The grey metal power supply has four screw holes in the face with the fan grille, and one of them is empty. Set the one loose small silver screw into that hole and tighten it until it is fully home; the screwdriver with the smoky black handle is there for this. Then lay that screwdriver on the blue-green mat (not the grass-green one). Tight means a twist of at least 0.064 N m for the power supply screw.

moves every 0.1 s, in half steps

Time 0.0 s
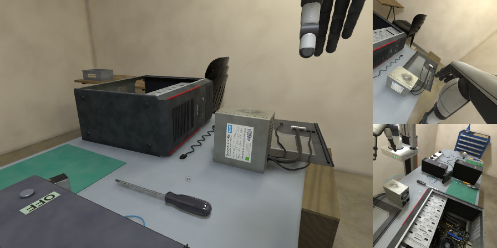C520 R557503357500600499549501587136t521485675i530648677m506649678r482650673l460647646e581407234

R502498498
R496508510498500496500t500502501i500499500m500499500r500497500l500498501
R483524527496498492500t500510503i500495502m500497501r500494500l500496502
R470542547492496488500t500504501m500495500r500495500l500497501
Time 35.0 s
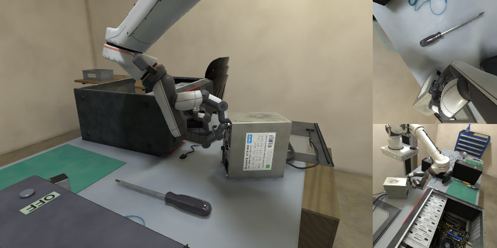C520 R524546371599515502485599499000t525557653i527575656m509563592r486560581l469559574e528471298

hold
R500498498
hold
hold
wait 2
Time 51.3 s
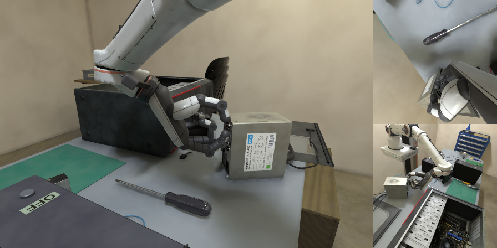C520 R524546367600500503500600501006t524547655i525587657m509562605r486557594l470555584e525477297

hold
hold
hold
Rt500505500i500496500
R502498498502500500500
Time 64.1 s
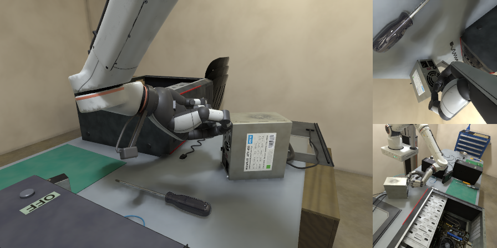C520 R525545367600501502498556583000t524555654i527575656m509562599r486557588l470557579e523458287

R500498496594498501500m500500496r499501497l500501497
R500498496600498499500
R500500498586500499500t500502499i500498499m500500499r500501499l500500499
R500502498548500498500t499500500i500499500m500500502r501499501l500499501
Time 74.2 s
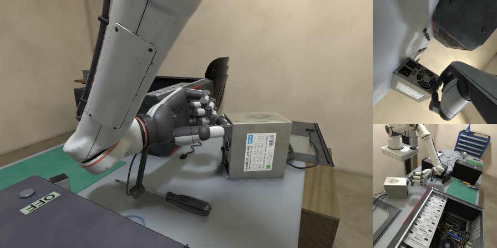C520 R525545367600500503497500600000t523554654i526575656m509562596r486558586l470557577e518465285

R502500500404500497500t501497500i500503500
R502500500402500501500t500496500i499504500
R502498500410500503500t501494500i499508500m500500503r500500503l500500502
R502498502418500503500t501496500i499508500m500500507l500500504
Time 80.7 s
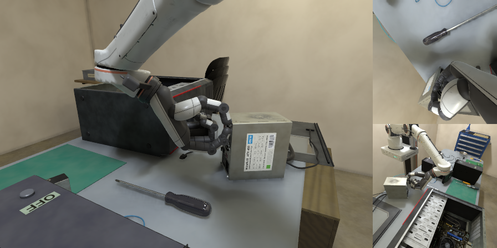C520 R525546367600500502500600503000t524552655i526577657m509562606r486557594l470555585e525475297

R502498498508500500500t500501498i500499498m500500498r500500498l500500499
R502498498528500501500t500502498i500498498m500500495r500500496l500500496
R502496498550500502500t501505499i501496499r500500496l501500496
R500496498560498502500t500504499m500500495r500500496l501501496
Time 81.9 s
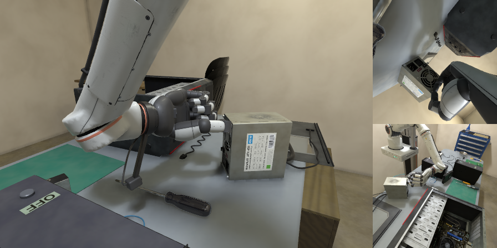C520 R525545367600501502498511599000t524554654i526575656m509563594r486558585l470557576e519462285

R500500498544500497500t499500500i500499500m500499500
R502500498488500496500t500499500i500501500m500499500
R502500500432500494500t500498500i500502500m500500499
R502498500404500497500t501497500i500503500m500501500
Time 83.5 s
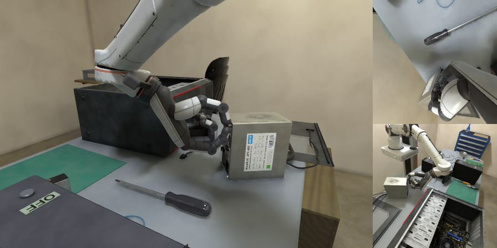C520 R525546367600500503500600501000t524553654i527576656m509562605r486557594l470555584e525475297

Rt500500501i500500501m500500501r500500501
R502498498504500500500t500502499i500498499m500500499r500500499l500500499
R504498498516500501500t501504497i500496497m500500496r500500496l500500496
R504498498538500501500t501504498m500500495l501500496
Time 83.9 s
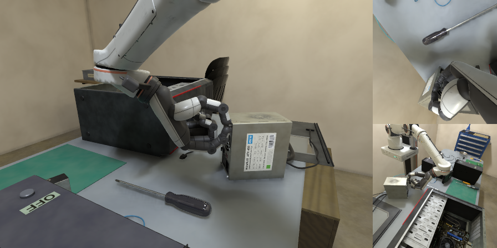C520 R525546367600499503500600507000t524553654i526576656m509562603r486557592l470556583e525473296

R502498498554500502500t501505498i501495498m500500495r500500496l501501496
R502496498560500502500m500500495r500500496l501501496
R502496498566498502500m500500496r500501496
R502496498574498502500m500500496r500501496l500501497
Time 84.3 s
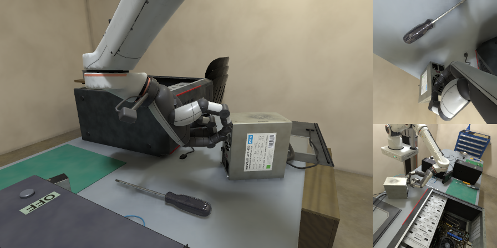C520 R525546367600499502500587549000t524554654i527575656m509562597r486557586l470557577e524462290

R502496498578498503500m500500496r500501496l500501497
R502496496584498501500m500500496r499501496l500501497
R502496496590498501500
R500498498598498501500i501496498m500502498r499502498l500501499
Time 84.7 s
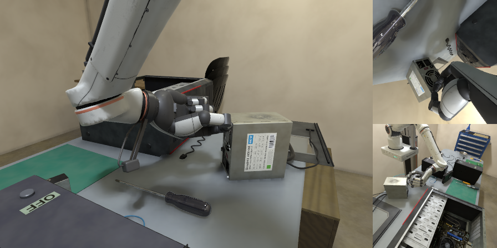C520 R525545367600501502498542591000t524554654i527575656m509562592r486558582l469558574e522459285

R500498498600498499500t501504498i501497498m500501499r500502499
R500500498572498498500t500502499i500499499r500501500
R500500498530500497500t500499500i499500500m500499501r500499501l500499501
R500498500470500495500i499501500
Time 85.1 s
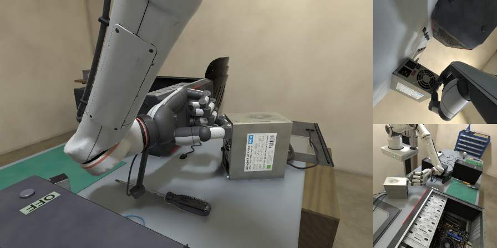C520 R525545367600501503497492600000t524554654i527575657m509563592r486559581l469558574e518466286

R502500500420500495500t500497500i500502500m500499501
R502498500402500499500t500497500i500503500l501500500
R500500500406500501500t500495500i499507500m500500503r500499502l501500502
R500498500410500503500t500495500i499509500m500501505r500497504l500500504
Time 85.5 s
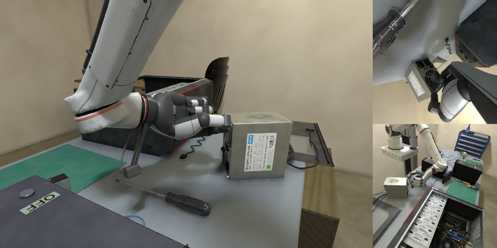C520 R525546367600498502499554584000t524550654i526579657m509562593r486558583l469558575e522459286

R502498500418500503500t500497500m500500506r500499508l500499505
R504498500426500502500m500501506r500500507l500500504
R504498498430502502500m499502505r500501505l501500502
R502498498436502502500m500500503r500500503l501500502
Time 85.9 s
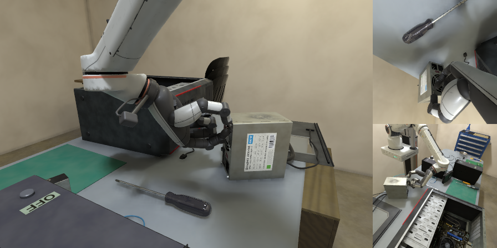C520 R525546367600499503499592540006t524547654i525586657m509563601r486557591l469557580e525463291

R502500498442502500500m500500503r500500503l500500502
R504500498446502498500l500500502
R504500498460502499500m500500503l500499502
hold
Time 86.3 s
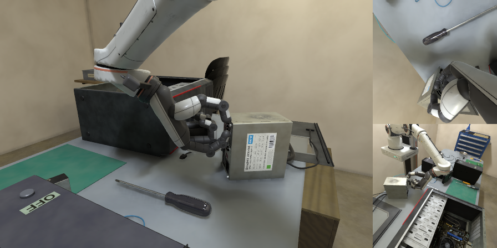C520 R525546367600501503499600501006t524547654i525586657m509563604r486557594l469557583e525475297

R502498496m500499502l501499501
Rl501499501
hold
hold
Rt500504500i500496500
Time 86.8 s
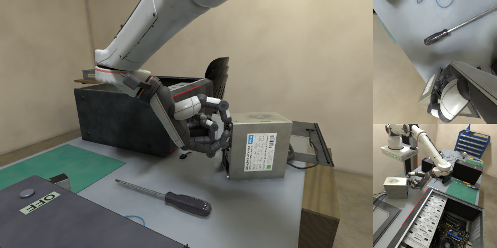C520 R525546367600500502500600500006t524547654i525586657m509562606r486557594l470555584e525476297

R502496498502500500500t500505500i500495500
R502496498504500500500i500495500
Rt501503501i501495500
R502498496502500500500i501495500
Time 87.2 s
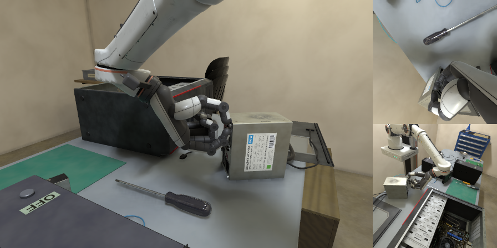C520 R525546367600500502500600502000t524552655i526581657m509561606r486557594l470555584e525475297

R502498498504500500500t500503500i500495500
Rt500504500i500495500
R502498498506500500500t500505500
R502498498528498501500t500500499i500499499
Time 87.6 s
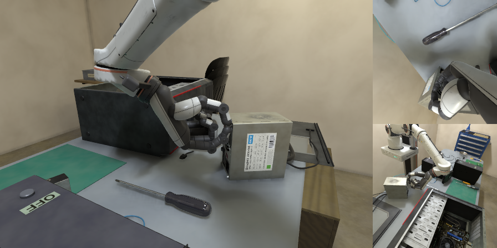C520 R525546367600500502500600505000t524554656i526576658m509561606r486557594l470555584e525474297

R504498498550500502500t501502497i501497497m500500498r500501498l500500499
R504498498560500502500t501503497i501496497m500500495r500500496l501501497
R502498498566498502500r500500496l501501496
R500496498572498502500i500497499m500500495r500500496l501501496
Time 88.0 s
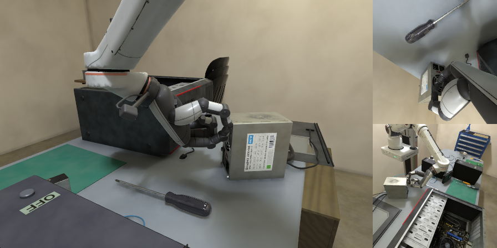C520 R525546367600499502500589546000t525554654i527576656m509562601r486557591l470556581e525462291

R500496498576498502500m500500496r500500496l500501497
R500496498582498501500m500500496r500501497l500501497
R500498496586498501500
R502498496594500501500m500501498r499502498
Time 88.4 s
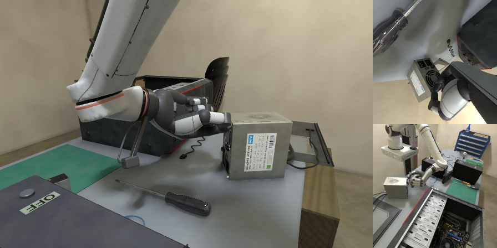C520 R525545367600500502498546589000t525554654i526576657m510562597r486558587l470557578e522458285

R502498496600500499500
R500498498582498499500t500502499i500498499r500500499
R500500498544498497500t499500500i500500501m500499501r501499501
R502500498488500496500t500499500i500501500
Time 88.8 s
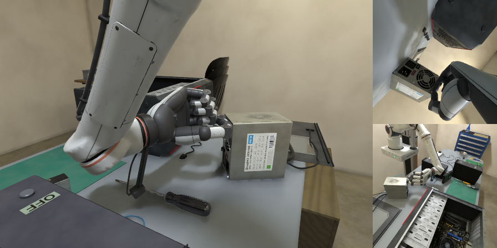C520 R525545367600501503497492600000t524554654i526576657m510562596r486558586l469557577e518466285

R502500500432500494500t500498500i500502500
R502500500404500497500t501497500i500503499
R502500500404500501500t500495500i499507500m500500502r500500502l500499502
R502498500410500503500t500497500i499506500m500500503r499500503
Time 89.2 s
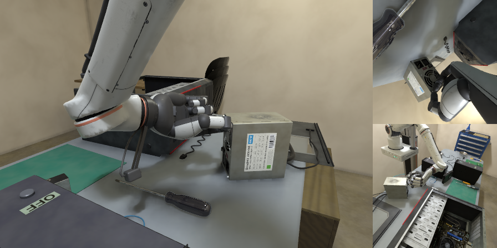C520 R525546367600498503499550587000t525550654i526580656m510562597r487558587l470557578e522459286

R502496500416502503500t500499500m499499505r499498504l500500504
R502498500422502501500m499499505r499500503l500500504
R502500498428500502500t500506500i500496500m499501506r500500504l501499505
R502500498436500502500i501495500
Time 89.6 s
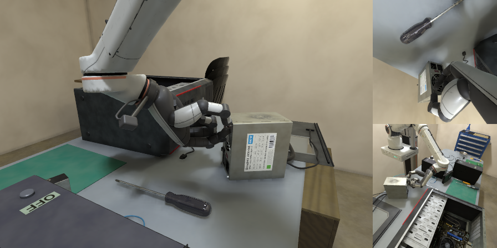C520 R525546367600499503499590543000t525551654i525583657m509561603r486557592l469556583e524462291

R504498498440502500500i501495500m500501502r500500502
R504500498442502498500t500498500i501494500
R504500498456502499500t500498500i500495500
R502500496480502499500t500500499i500499499
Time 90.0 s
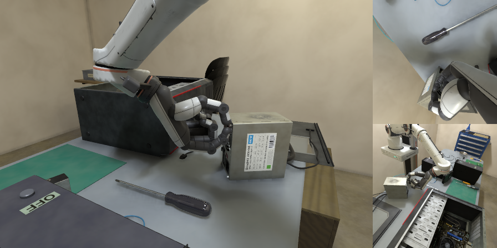C520 R525546367600500504499600503000t524552654i527576657m509562605r486557594l470556585e525474297

Rt500505499i500498498m500500498r500500498l500500498
R502498498502502498500t500506499i500497498m500500495r500500496l500500496
R502498498504502498500t501505498r500500496l501500496
Rt501506498i501495498m500500495r500500496l501501496
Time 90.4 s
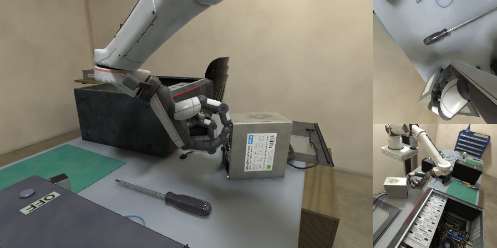C520 R525546367600500503500600502000t524554655i526576657m509562601r486557590l470556581e525475297

R504498498514500500500t501506497i501495497m500500496r500500496l501501496
R504498498538500501500t501507497m500500496r500501496
R504496498556500502500m500500496r500501496l500501497
R502496498562498502500m500500496r500501496l500501497
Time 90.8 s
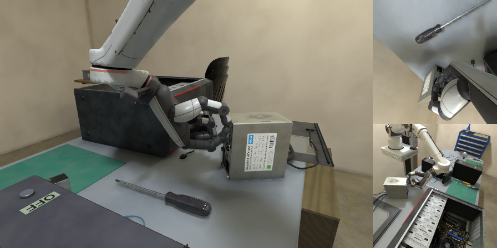C520 R525546367600499502500596526000t524554655i526576656m509562596r486557585l470557577e525467294

R502496498566498502500m500500496r500501496l500501497
R502496498572498502500m500500496l500501497
R502496498578498503500m500501497r499502498
R502498498584498501500
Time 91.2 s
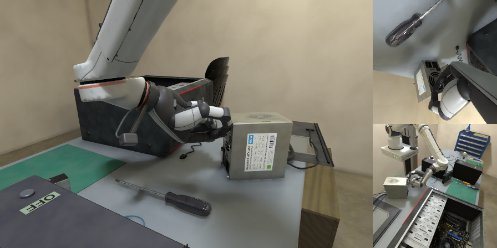C520 R525545367600500502498570572000t524554655i526577656m509562591r486558581l469559573e524458287

R502498498590500501500m500502498r499502498l500501499
R502498496596500501500
R502498496600498499500t501505497i501495498
R502500498570498498500t500502499i500498499m500499501r500500501
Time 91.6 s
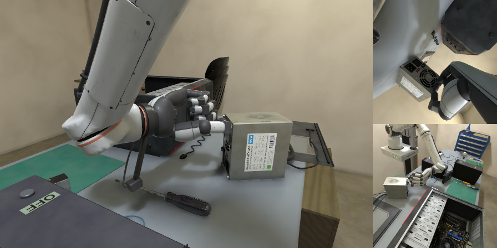C520 R525545367600502502498505600000t524554655i526576656m509564589r485560580l469560572e519463285

Rt500499500i500501500r500499501l500499501
R502500500470500495500
R502500500422500493500t501498500i500503500
R502498500402500497500t500496500i499505500m500500502r500500501l501500501
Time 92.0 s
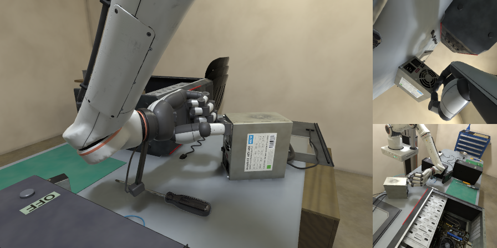C520 R525545367600498503498520598000t524553655i526578656m509563590r486559581l468559573e519462285

R502500500402500501500t500493500i499508500m500499506r500499505l502498503
R502498500412500503500t500495500m500498510l501499504
R502498500420502503500m500500506l501497505
R502498498424502502500m499501505r500499507l501499507
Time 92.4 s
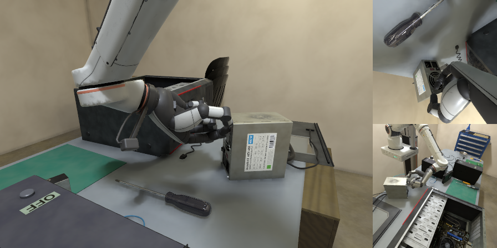C520 R525546367600499503499578563005t524547655i525586656m509561599r486558586l469557577e524459288

R502500498430502502500m500500503
R502498498436502502500m500500503r500500506l500501504
R502500498442502500500m500500503r500500503l500500502
R504500498444502498500m500500503
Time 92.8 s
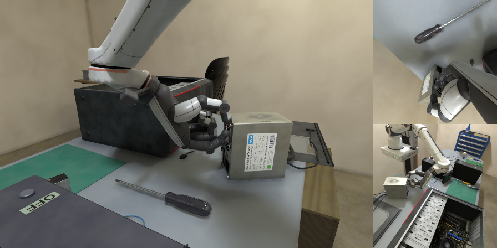C520 R525546367600500503499598518006t524547655i525586656m509562602r486557593l469556584e525468294

R504500498460500499500m500500503
hold
R502496496498502498500
R502498496
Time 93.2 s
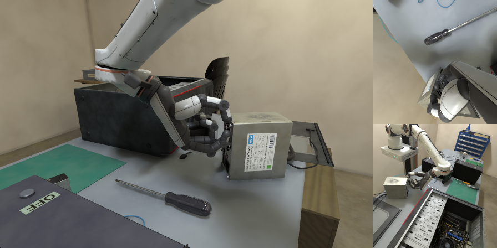C520 R525546367600500503500600500006t524547655i525586656m509562605r486557593l469556584e525475297

hold
hold
hold
R502498498502500500500t500504500i500496500
Rt500505500i500495500
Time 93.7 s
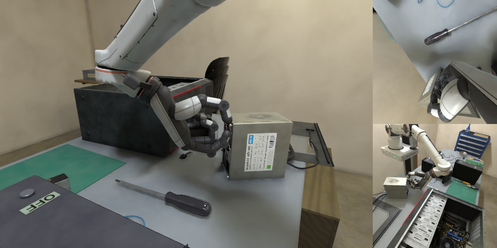C520 R525546367600500503500600500004t524547655i525585657m509562605r486557593l469556584e525475297

R502498496504500500500t500505500i500495500
Rt500504500i501495500
R500498498504500500500t500503500i501495500
Rt500503500i501495500
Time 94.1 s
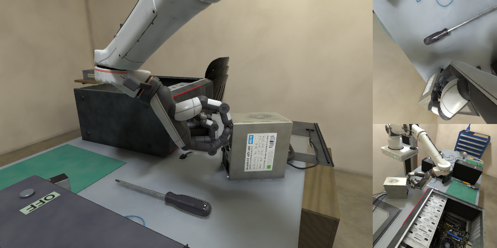C520 R525546367600500503500600503000t524553655i526579657m509562605r486557593l469556584e525474297

R502498498502500500500t500499500i500495500
R502498498506500500500t500501499i500499499
R502498498528500501500t500503498i500498498m500500496r500501497l501500497
R502496498550500502500i500499498r500500496
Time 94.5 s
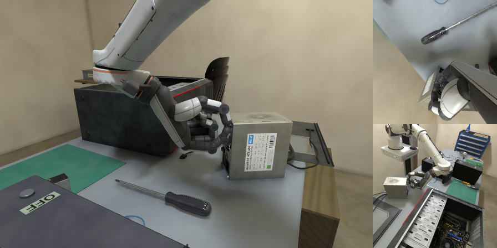C520 R525546367600499502500599512000t524553655i526576656m509562604r486557593l470556584e525471296

R502496498560500502500t501505498i501496498m500500495r500500496l501501496
R500496498566498502500t501505498m500500495r500500496l501501496
R500496498572498502500t502506498i501495498r500500496
R502496496576498502500i501494497m500500496r500501496l500501497
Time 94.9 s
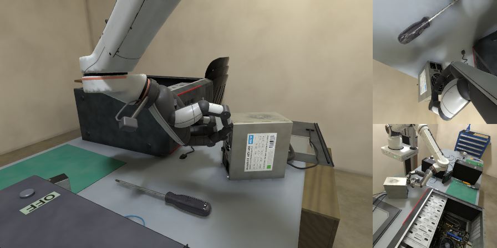C520 R525546367600499502499582558000t524554655i527576656m509562597r486557587l470557578e524460289

R502496496582498503500m500500496r500501496l500501497
R502496496588498501500m500500496r500501496l500501497
R502498496594500501500m500500496r499501496l500501497
R500498498600498499500
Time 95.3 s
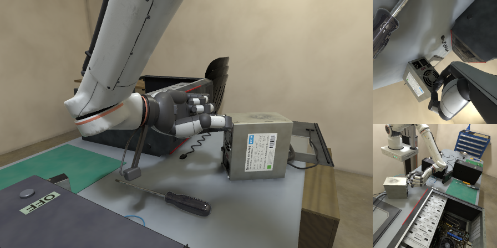C520 R526545367600501502498529596000t524554655i527576656m509562592r486558582l469558574e521459285

R500500498580498499500t500503499i500497499m500500499r500500499
R500500498544500497500t499500500i500501500m500500502r501500502l500499502
R500500498490500496500t500499500
R502500500434500494500t501498500i500502500
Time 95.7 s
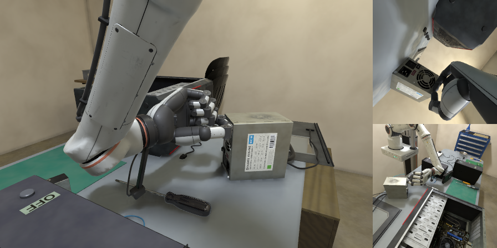C520 R525545366600500503497498600000t524554655i527577656m509562593r487558583l469558575e518465285

R504500500404500497500t501496500i500504500m500500502r500499501l501500501
R502500500402500501500t500496500i499506500m500500506r499500504l501500502
R500498500410500503500i499505500m499500508r499500505l500500504
R502496502418500503500i499503500m499500508r499500505l499500504
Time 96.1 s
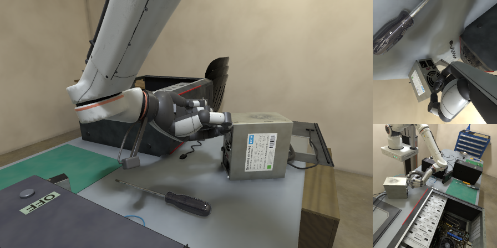C520 R525546366600498503499564577001t524549655i526583657m509562599r486558587l469558578e523458287

R502498500424500502500m500500503r500501505l500499502
R502500498428502502500t500506500i500496500m500500504r500499506l501498505
R502498498436502502500i500495500r500499504
R504498498440502500500i500495500
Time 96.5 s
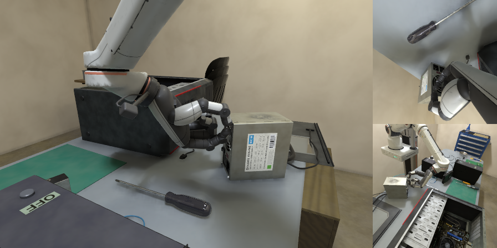C520 R525546367600500503499595532000t524553655i526581657m509561604r486557594l469556584e525464292

R504500498442502498500t500499500i500495500
R504500498456502499500i501495500
R504500498480502499500t500500499i500499499
Rt501504498i501498498m500501499r500500499l501500499
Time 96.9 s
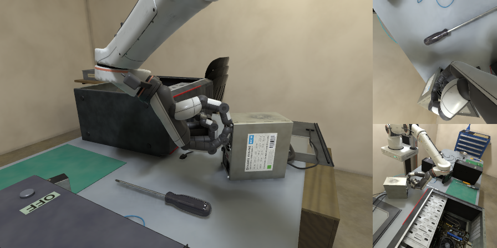C520 R525546367600501503499600501000t524553655i526577657m509561605r486557594l469556584e525474297

R502498496502500498500t501507497i501496497m500500496r500500496l501501496
R500498496504500498500t501507497i501495497m500500495
Rm500500495r500500496l501501496
R502498498514500500500m500500495r500500496l501501497
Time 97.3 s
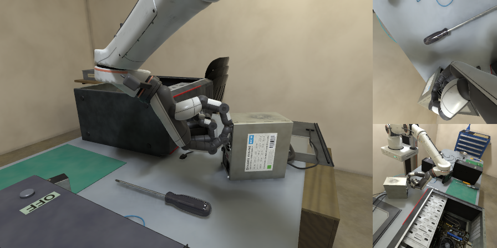C520 R525546367600500503500600502000t524554655i527577656m509562600r486557590l470557580e525474297

R502498498538500501500m500500496r500500496l501501497
R502498498556500502500m500500496r500501496l500501497
R500498498562500502500m500500496r500501496l500501497
R500498498566500502500m500500496r500501496l500501497
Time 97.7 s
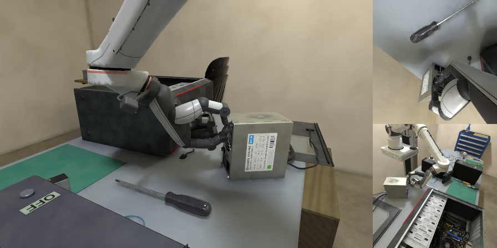C520 R525546367600499502500593537000t523554655i527576656m509562594r486558585l470558576e525464292

R500498496572498502500t502507497i500496498m500500496r500501496l500501497
R500498496578498503500
R500498496584498501500m500502498r499502498l500501498
R502498498590498501500
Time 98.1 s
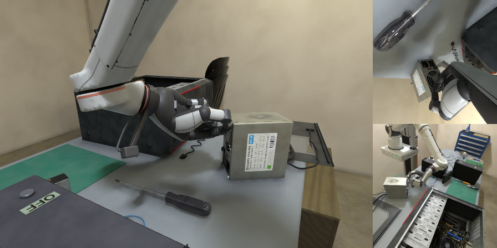C520 R525545367600500502498557582000t523555655i526576655m509562590r486559581l469559573e523458286

R502498496598498501500
R500498496600500499500t503506498i501497499r500501499
R500500498570500498500t501502499i500498499
R500502500530498497500t499499500i500500499r500499500
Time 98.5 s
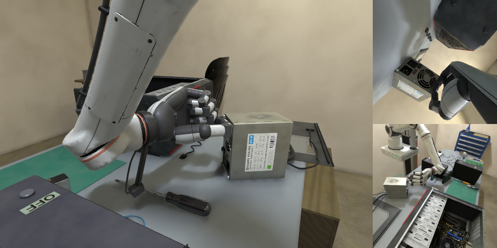C520 R525545366600502503497495600000t523555655i527576656m509564590r486560580l469560572e518465285

R502500500472500495500t499498500i500501500
R504500500420500493500t500498500i500502500
R504498500402500497500t500497500i499504500m500499502r500500502l500499502
R502500500404500501500t501494500i499508501m500497505r500499503l500499504
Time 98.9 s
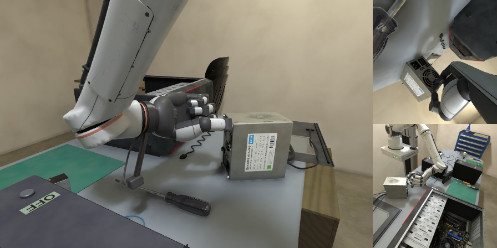C520 R526545366600498503498539592000t523552655i526578655m509564590r486559580l469559572e521460285

R500498500412500503500i499508501m500496507r500498508l500498505
R500498500420500503500m500499510r500499506l501497508
R502498500424502502500m500501509
R504498500430502502500m500501504r500500503l500500504
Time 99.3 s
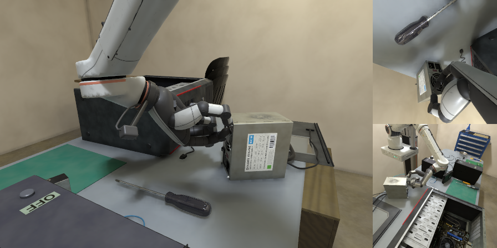C520 R525546367600499503499586551005t524547655i525586656m509561601r486558588l469556581e524461290

R504498500438502502500t501500500m500500503r500500503l501500503
R502498496442502500500m499501503r500500503l501500502
R502500498444502498500r500500503
R502500498462502499500r500500503l500499501
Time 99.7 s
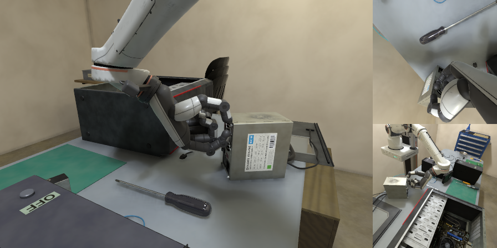C520 R525546367600500504499600507005t524547655i525587657m509562605r486557592l470556584e525472296

R504500496484502497500m500500501
Rr500500501
Rl501500500
hold
